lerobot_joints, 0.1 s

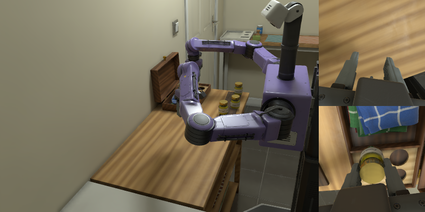R joints 108 64 78 82 -43 -118 -34, 543 -416 933, 0 0 -100, 100 3 0, 43. L joints 94 37 104 109 -47 -119 76, 464 72 972, 13 -10 -99, -61 -80 0, 49. Torso joints 648. Base. Camera 103 1284 1642, 33 -83 -45, -94 -34 -7
{"right_j1.pos": 107.9, "right_j2.pos": 63.6, "right_j3.pos": 78.4, "right_j4.pos": 82.5, "right_j5.pos": -43.0, "right_j6.pos": -117.8, "right_j7.pos": -33.7, "right_grip.pos": 46, "left_j1.pos": 94.5, "left_j2.pos": 36.5, "left_j3.pos": 103.8, "left_j4.pos": 109.0, "left_j5.pos": -46.5, "left_j6.pos": -119.0, "left_j7.pos": 76.0, "left_grip.pos": 52, "t1.pos": 648.4, "forward.pos": 0.0, "left.pos": 0.0, "turn_left.pos": 0.0}

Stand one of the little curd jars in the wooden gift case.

{"right_j1.pos": 105.3, "right_j2.pos": 57.3, "right_j3.pos": 79.9, "right_j4.pos": 69.4, "right_j5.pos": -44.1, "right_j6.pos": -117.1, "right_j7.pos": -38.7, "right_grip.pos": 36, "left_j1.pos": 94.6, "left_j2.pos": 36.5, "left_j3.pos": 103.8, "left_j4.pos": 109.0, "left_j5.pos": -46.4, "left_j6.pos": -119.1, "left_j7.pos": 76.0, "left_grip.pos": 52, "t1.pos": 647.9, "forward.pos": 0.0, "left.pos": 0.0, "turn_left.pos": 0.0}
